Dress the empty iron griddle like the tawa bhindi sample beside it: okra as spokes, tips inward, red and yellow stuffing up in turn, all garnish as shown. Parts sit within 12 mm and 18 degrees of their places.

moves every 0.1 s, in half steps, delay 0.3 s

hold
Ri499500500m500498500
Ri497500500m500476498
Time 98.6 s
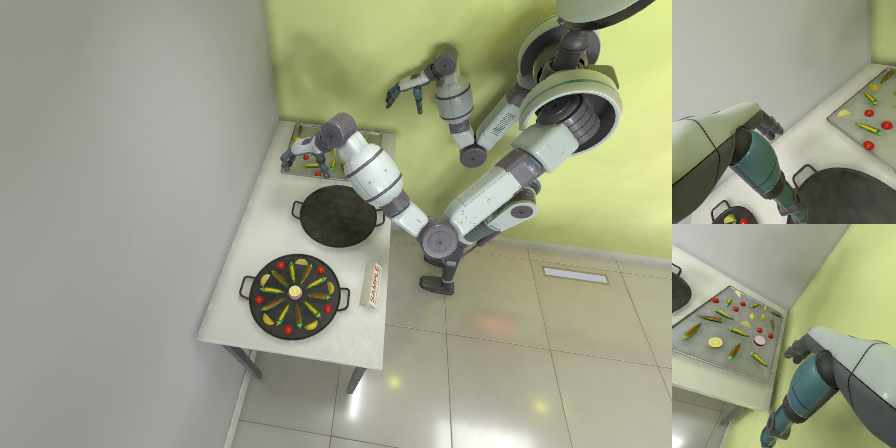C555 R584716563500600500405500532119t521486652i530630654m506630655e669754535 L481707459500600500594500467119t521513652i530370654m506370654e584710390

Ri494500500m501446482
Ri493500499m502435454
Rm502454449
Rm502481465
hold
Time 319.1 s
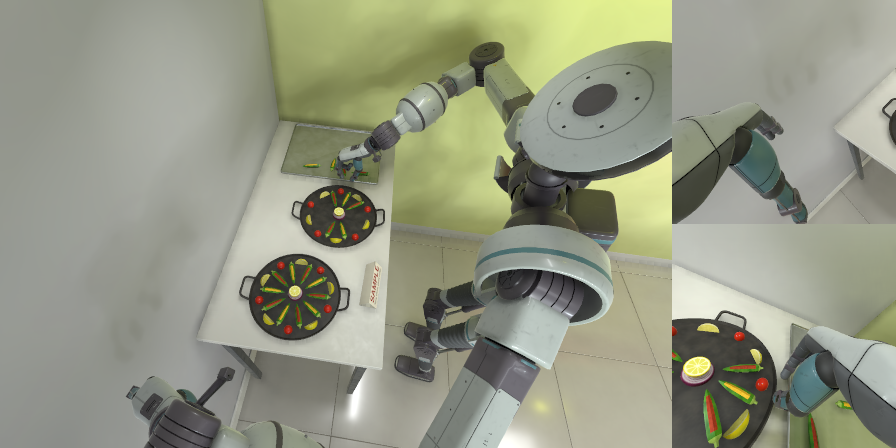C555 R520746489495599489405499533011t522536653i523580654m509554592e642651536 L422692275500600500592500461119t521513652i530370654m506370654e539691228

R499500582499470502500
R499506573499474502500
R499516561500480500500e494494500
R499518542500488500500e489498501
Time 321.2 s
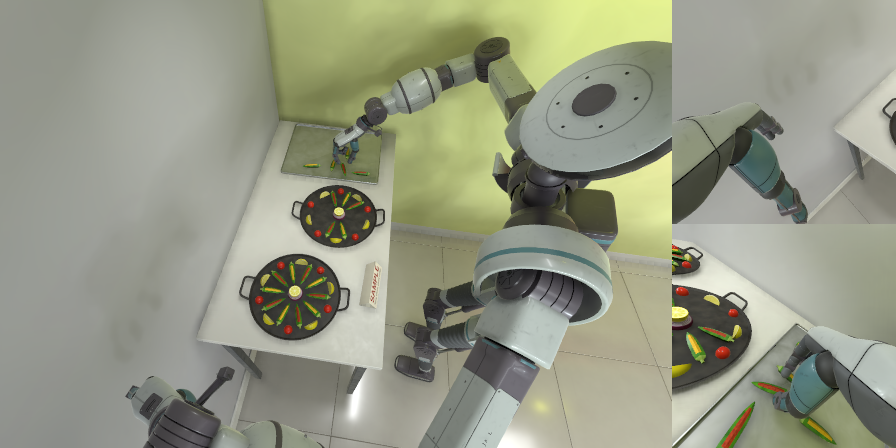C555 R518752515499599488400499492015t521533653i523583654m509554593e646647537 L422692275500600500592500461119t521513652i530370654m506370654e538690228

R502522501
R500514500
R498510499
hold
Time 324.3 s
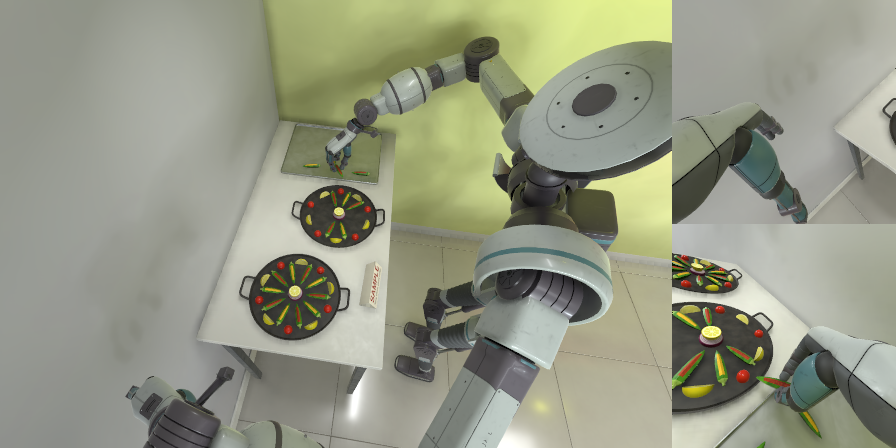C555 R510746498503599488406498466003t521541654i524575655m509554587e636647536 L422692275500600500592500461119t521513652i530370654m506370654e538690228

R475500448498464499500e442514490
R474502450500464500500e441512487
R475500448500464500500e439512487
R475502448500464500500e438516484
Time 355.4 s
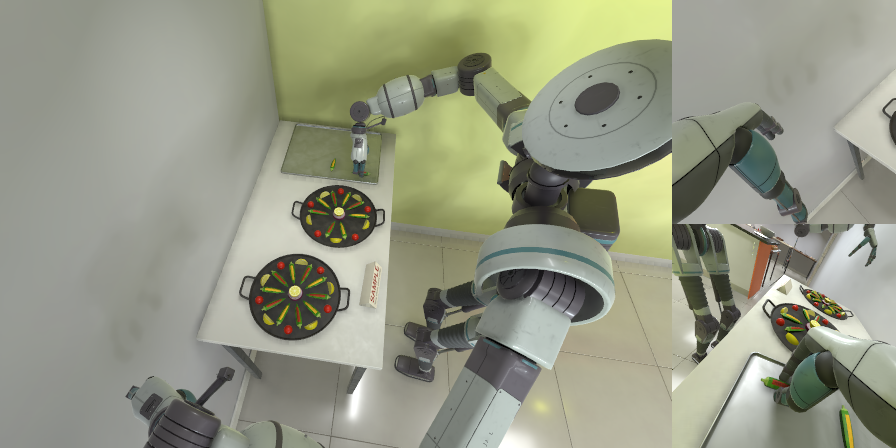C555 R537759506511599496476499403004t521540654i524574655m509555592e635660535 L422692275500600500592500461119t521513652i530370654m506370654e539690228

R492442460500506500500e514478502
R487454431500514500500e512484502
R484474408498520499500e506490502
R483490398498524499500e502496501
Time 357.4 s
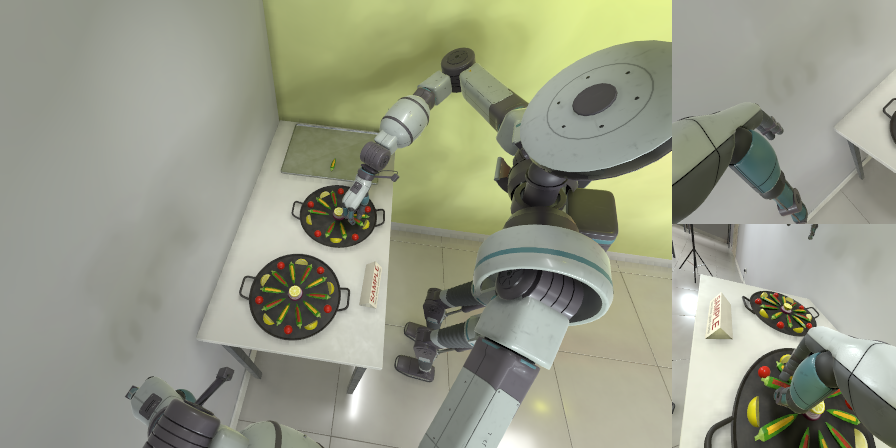C555 R526750435507599490424499435004t521540653i524574655m509554586e618656533 L422692275500600500592500461119t521513652i530370654m506370654e538690228

R497516501500502500500
R497526503500504500500
R497530503
R499530502
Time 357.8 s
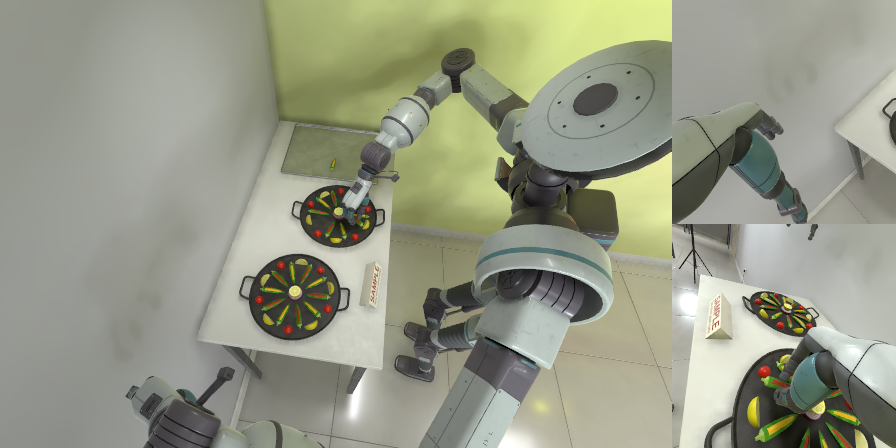C555 R526750435507599490425498434004t521540653i524574655m509554586e618656533 L422692275500600500592500461119t521513652i530370654m506370654e539690228

R500526500
R501522498e492504498
R500514500
R499508502
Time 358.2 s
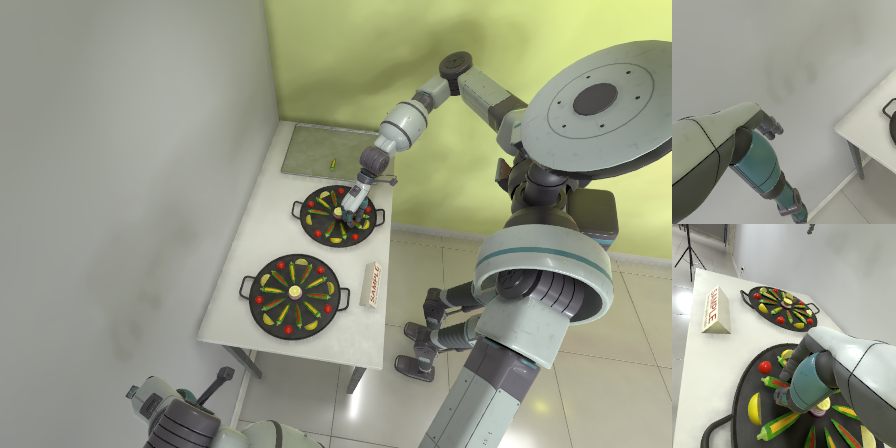C555 R526755436507599490423498436004t521540653i524574655m509554586e617659533 L422692275500600500592500461119t521513652i530370654m506370654e539690228

hold
hold
hold
hold
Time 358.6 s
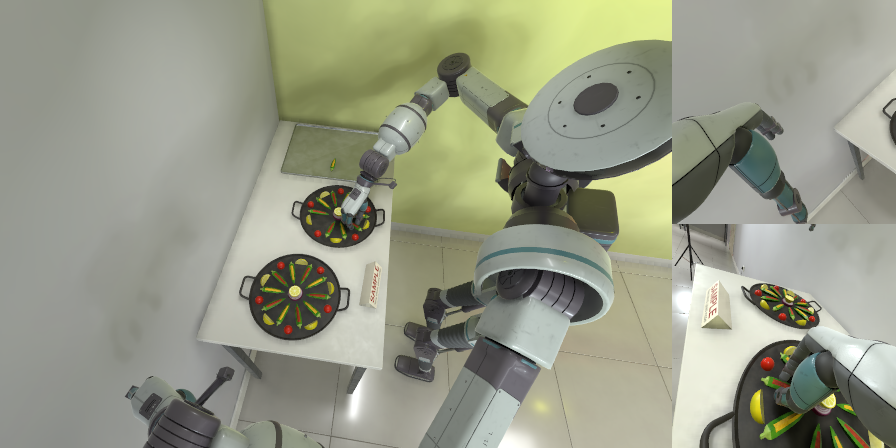C555 R526759436506599490423498436004t521540653i524574655m509554586e616660532 L422692275500600500592500461119t521513652i530370654m506370654e539690228

R500500500
hold
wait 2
Rt501503499m500500499
Rt500501500i500498500
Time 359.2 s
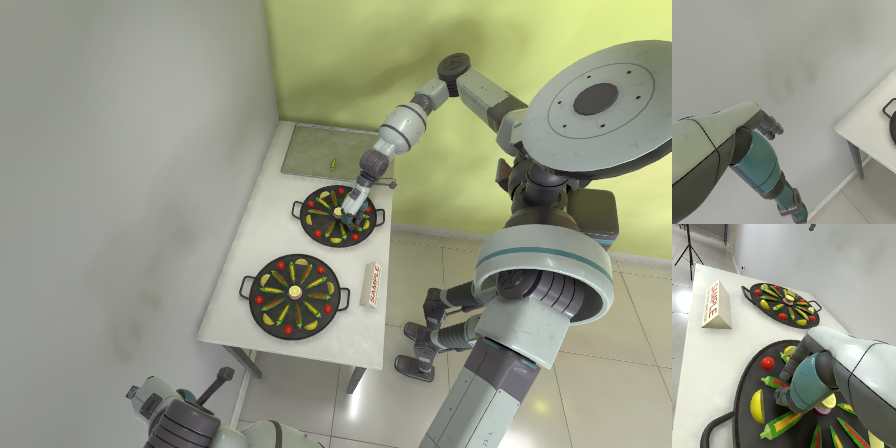C555 R526759436507599490423499436003t521541653i524575655m509554586e616660532 L422692275500600500592500461119t521513652i530370654m506370654e539690228

Rt500500501i500501500m500500501
Rt500499500m500500501
Ri500501500
Rt500498500i500501500
Rt500497500i500502500
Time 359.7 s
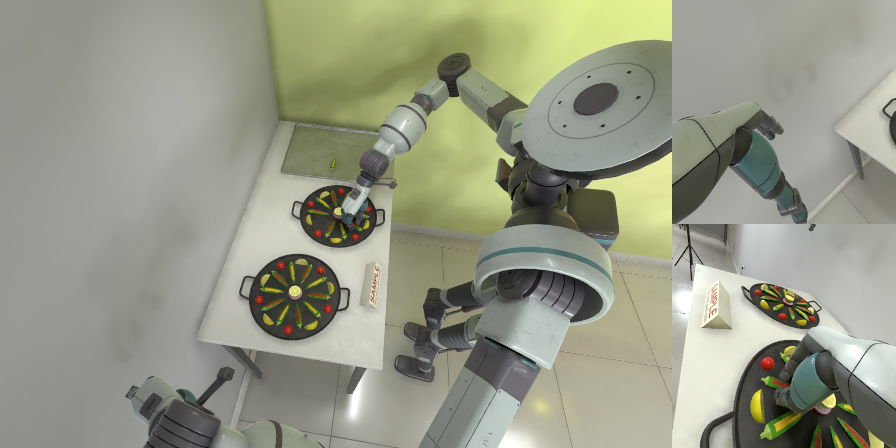C555 R526759436506599490423498436004t521540654i524575655m509554586e616660532 L422692275500600500592500461119t521513652i530370654m506370654e539690228

Rt500495500i499504500
Rt500495500i499503500
Rt500496500
Rt500497500
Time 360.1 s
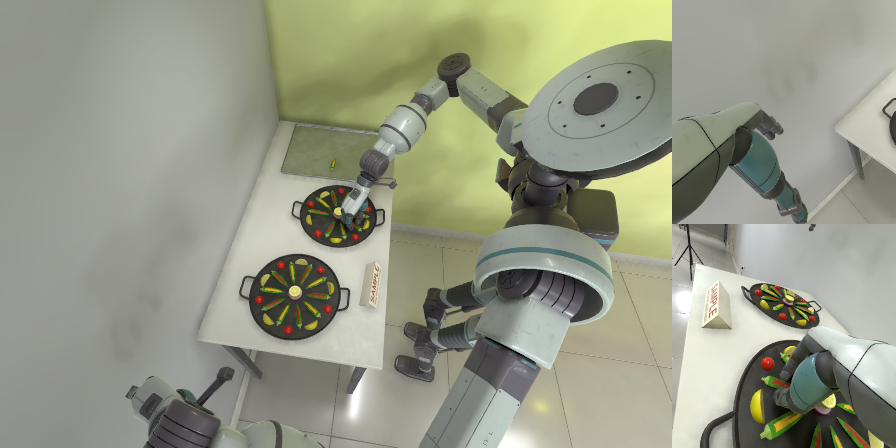C555 R526759436506599490423498436006t521539653i524577655m509554587e616660532 L422692275500600500592500461119t521513652i530370654m506370654e539690228

R500490500
R500476500
R497456510500502500500t500501500m500500502
R496444524500506500500t500502500m500500503
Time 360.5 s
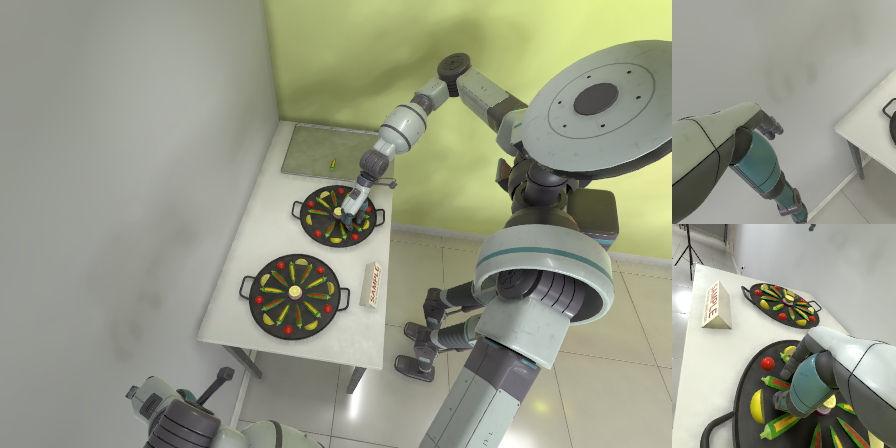C555 R526758436507599490423499436013t521534653i523580655m509554587e616660532 L422692275500600500592500461119t521513652i530370654m506370654e539690228

R492446552500512500500
R487464580498520499500t500502500m500500503e553474511
R482482599498528499500e556482510
R483494604500534500500m499500503e554490507
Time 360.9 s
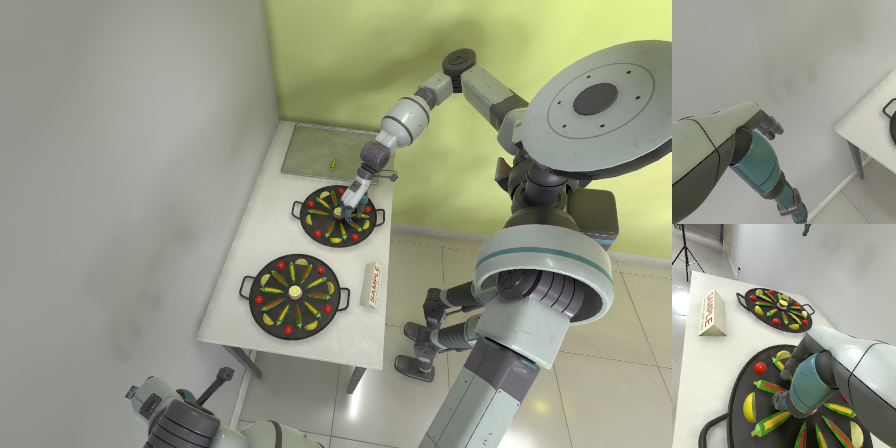C555 R525749439506599490422498438012t521535653i523580655m509554589e619656533 L422692275500600500592500461119t521513652i530370654m506370654e539690228

R484502600501536498500
R485498592500538500500
R484500587502538501500
R485500585502536501500
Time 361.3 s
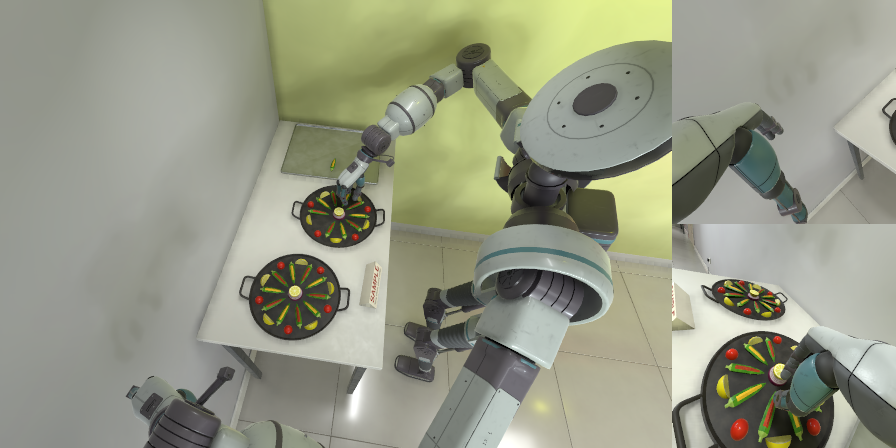C555 R521746459504599488410498456011t521536653i523580655m509554592e631652536 L422692275500600500592500460119t521513652i530370654m506370654e539691228

R485500584502536501500
R487502584502536501500
R485500585502536501500e519498500
R484500587502538501500e513494500
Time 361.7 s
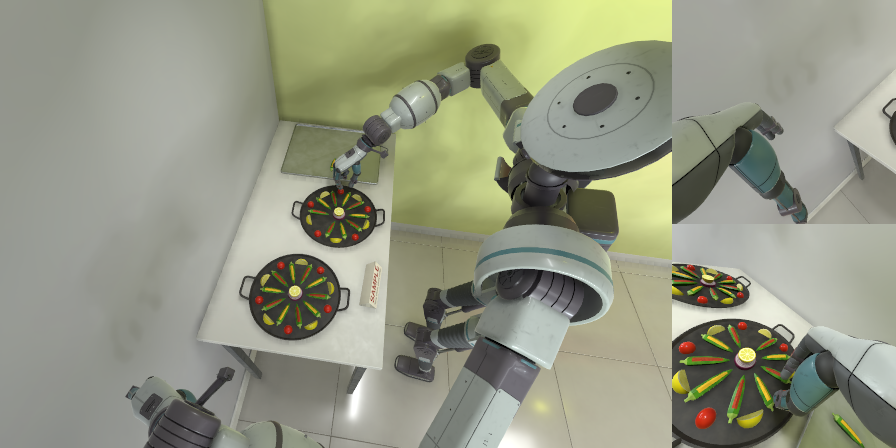C555 R518745477501599487402499481011t521536653i523580655m508554593e639653536 L422692275500600500592500461119t521513652i530370654m506370654e539690228

R483500591502536501500
R484502596500536500500
R483500598500534500500
R484502596502530501500
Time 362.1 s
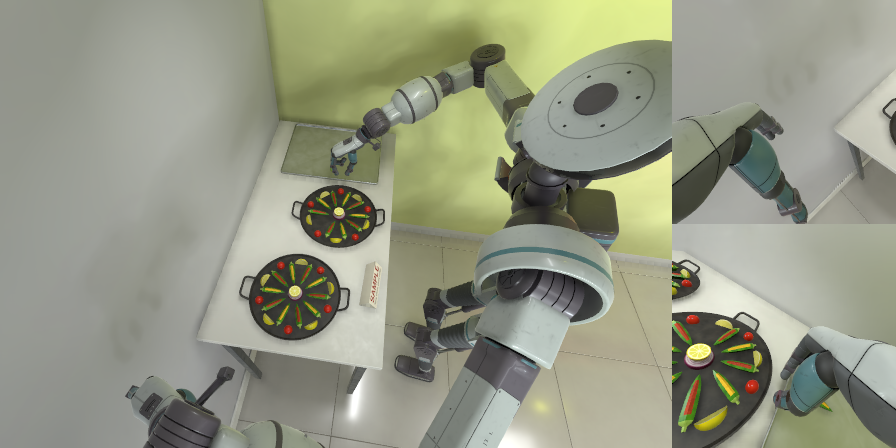C555 R514745495498599488400498507011t521536653i523580655m508554593e644653536 L422692275500600500592500461119t521513652i530370654m506370654e539690228

R487510578502522501500
R490518558502514501500
R494516532
R498510512
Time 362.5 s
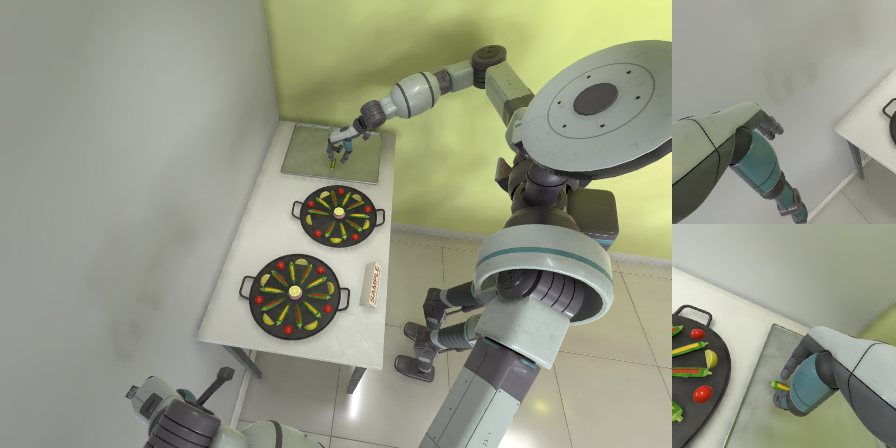C555 R510746515495599488404499530011t521536653i523580655m508554593e645654536 L422692275500600500592500461119t521513652i530370654m506370654e539690228

hold
hold
hold
hold
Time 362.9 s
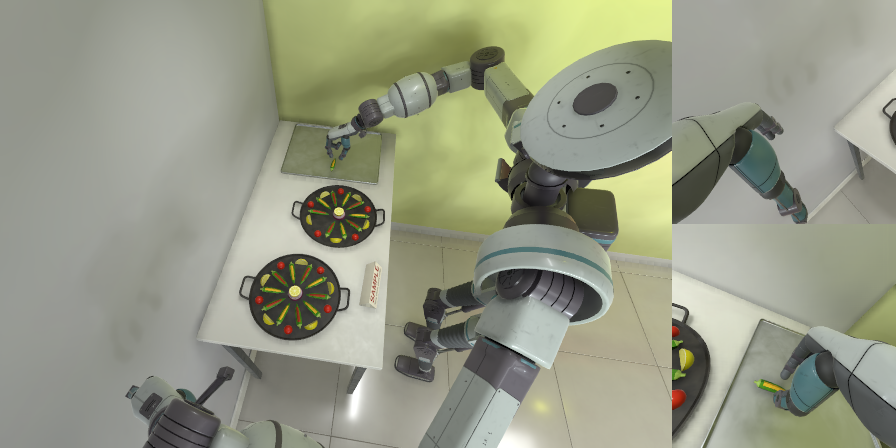C555 R509749521494599489406498534011t521536653i523580655m508554593e644655536 L422692275500600500592500461119t521513652i530370654m506370654e539690228

hold
hold
R500498500
hold
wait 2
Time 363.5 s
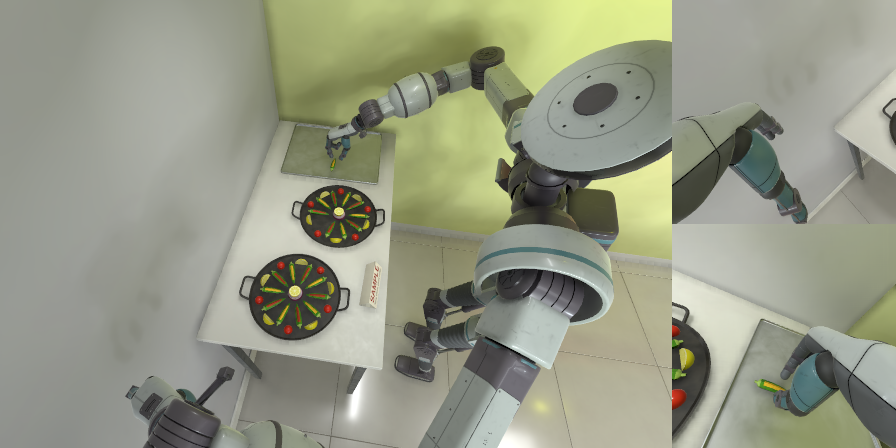C555 R509749521494599489406498533011t521536653i523580655m508554593e644655536 L422692275500600500592500461119t521513652i530370654m506370654e539690228

R490508497500502500500t500498500i500501499
R483514494t500497500i500503499
R481522494e473504500
R485526495
R490530497
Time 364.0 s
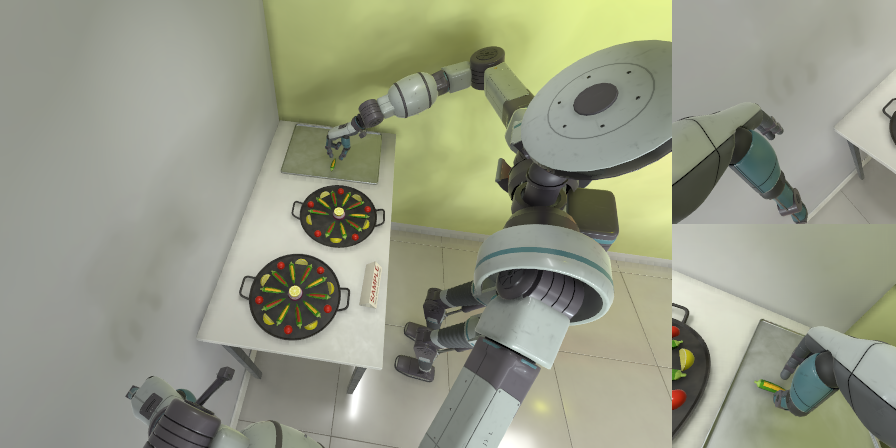C555 R509749520494599489406498534011t521536653i523580655m508554593e643655536 L422692275500600500592500461119t521513652i530370654m506370654e539690228

R497530497
R500524500
R502522501
R501516503
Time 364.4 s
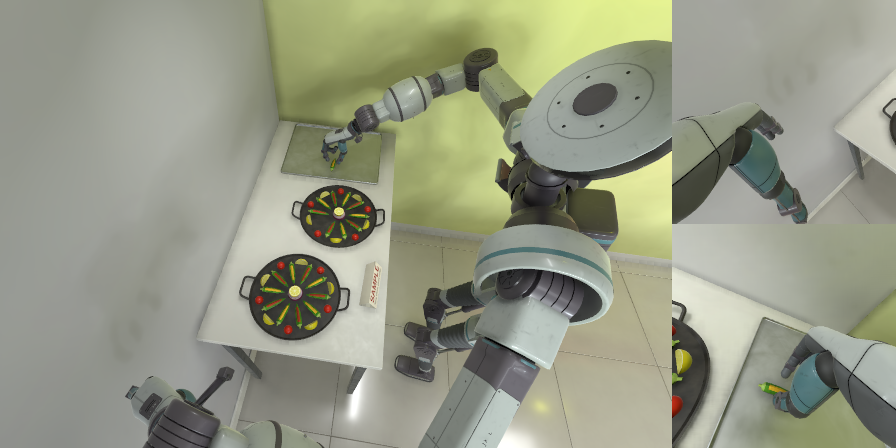C555 R506754519494599489406498534015t521533653i523583654m508554593e639657536 L422692275500600500592500461119t521513652i530370654m506370654e539690228

R500510500
hold
hold
R500504500t501499500
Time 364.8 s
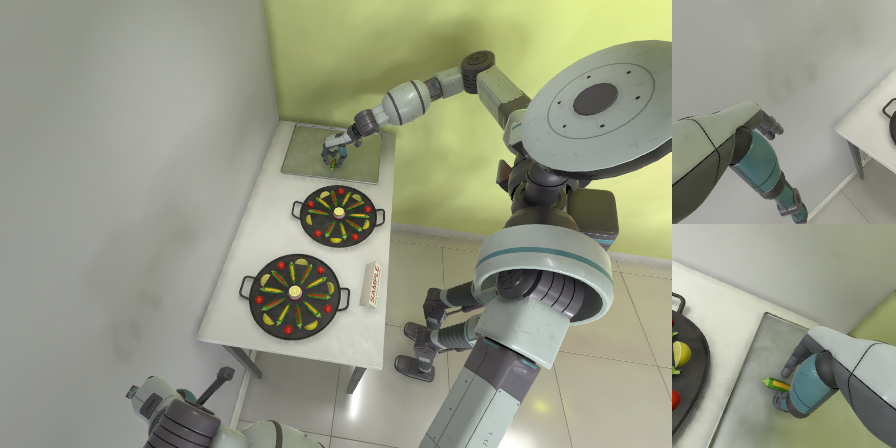C555 R506759519494599489406498534015t521533653i523583654m508554593e638659536 L422692275500600500592500461119t521513652i530370654m506370654e539690228

hold
Rt501502500
Rt501505500i500497500
hold
Ri500497500
Rt500504500i500497500
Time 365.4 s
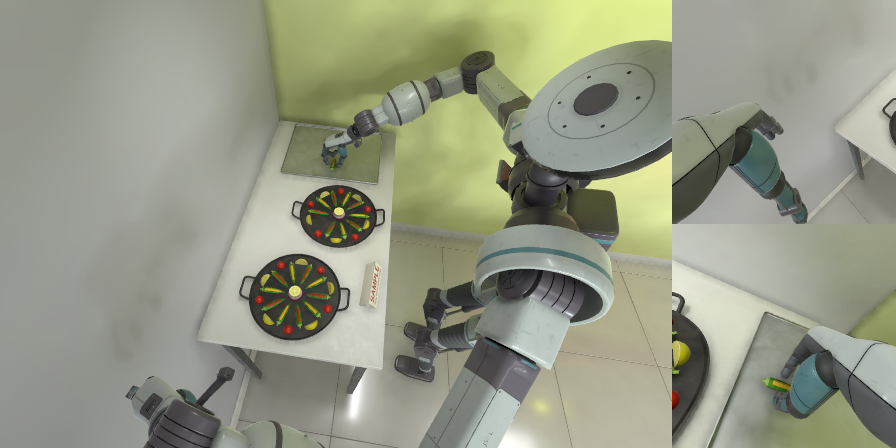C555 R506759519494599489406498534015t521533653i523583654m508554593e637659536 L422692275500600500592500461119t521513652i530370654m506370654e539690228

Rt500504500i500497500
Rt500504500i500497500
Rt500505500i500497500
Rt500505500i500496501
Rt500505500
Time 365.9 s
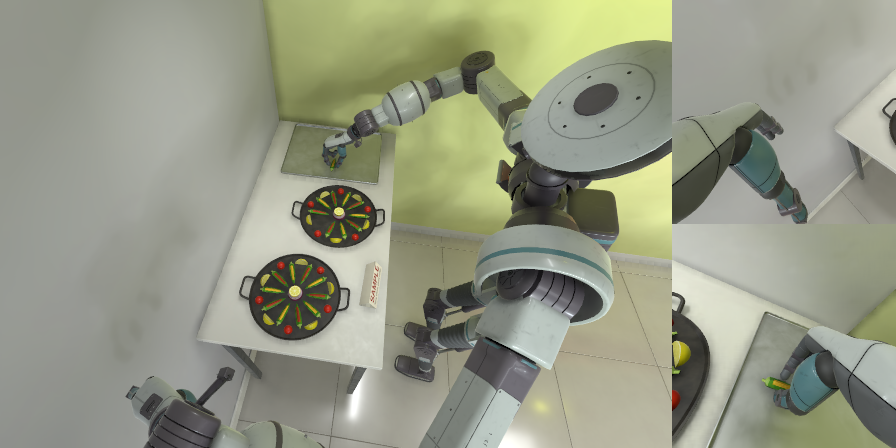C555 R506759519494599489406498534008t521538653i523578655m508554593e637659536 L422692275500600500592500461119t521513652i530370654m506370654e539690228

Rt500503499i500498499m500500499
Ri501498498m500500497
R500502500m501499496
R500488500t501505499i501495499m501500496
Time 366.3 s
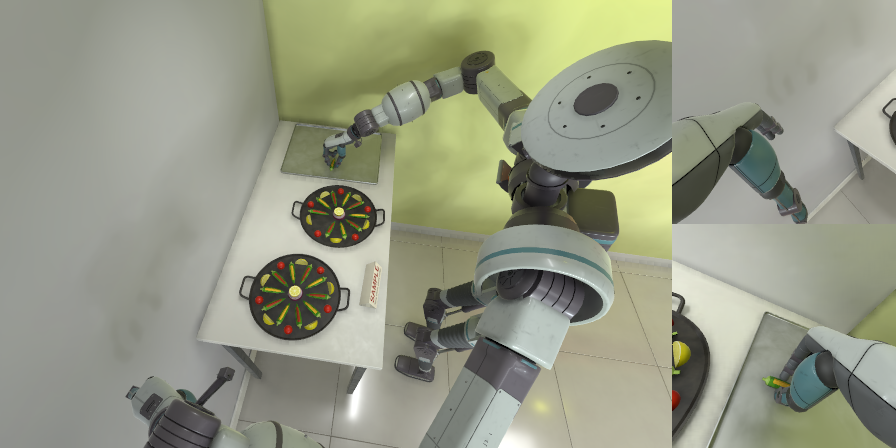C555 R506759519494599489406498534004t521541654i523576656m508554593e637659536 L422692275500600500592500461119t521513652i530370654m506370654e539690228

R501472498m500500496
R497450489500502500500
R496440473500506500500e504478501
R489448442500512500500e489486501
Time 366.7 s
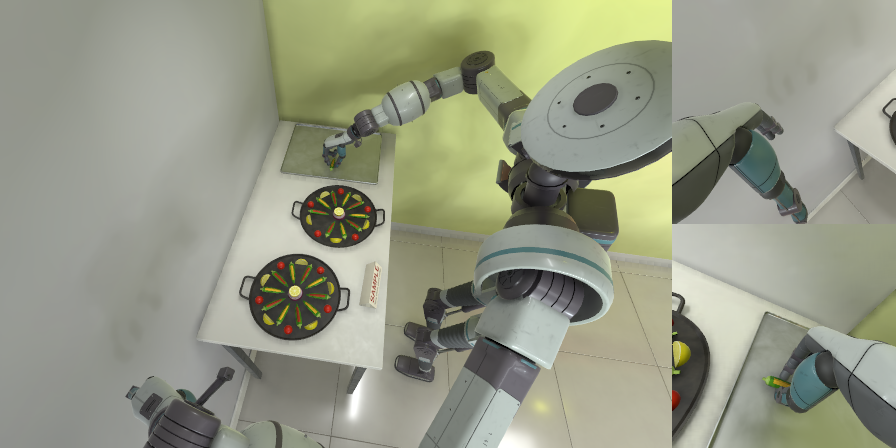C555 R506758519494599489406498534003t521541653i524576655m509554589e638659536 L422692275500600500592500461119t521513652i530370654m506370654e539690228

R484466415501518498500e471500499
R481488397501524498500e451514497
R480494395500530500500e437518492
R482500395500534500500e424524488
